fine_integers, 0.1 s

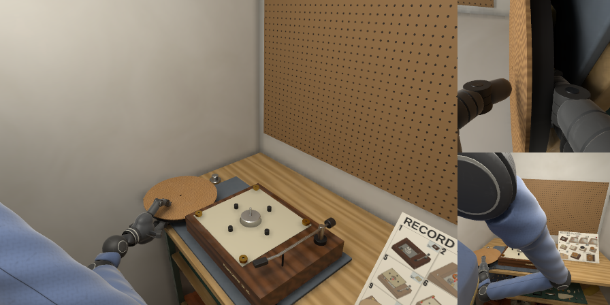R 680 -50 45, 96 21 -20, -20 -4 -98, 27, tips 0 -35 174, 15 13 190, -15 17 190. Base. Camera 121 -862 796, 67 58 -47, 63 -77 -5
68033,-4954,4497,-14660,11767,-9585,2745,0,-3527,17404,1517,1253,18955,-1517,1683,18961,0,0,0

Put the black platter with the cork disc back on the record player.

70249,-4515,4506,-14711,11769,-9558,2673,0,-3414,17403,1517,1875,18994,-1517,1854,18991,-2,-2,1
